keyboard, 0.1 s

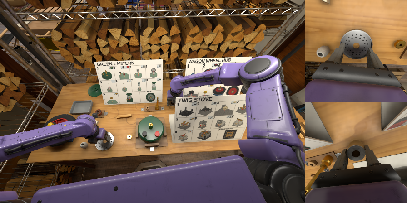R 139 678 425, 0 100 0, 100 0 -3, 51. L -288 666 178, 0 100 0, 100 0 -7, 68. Base. Camera 714, 0 84 55, 100 0 0

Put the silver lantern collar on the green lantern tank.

R> r2 x10
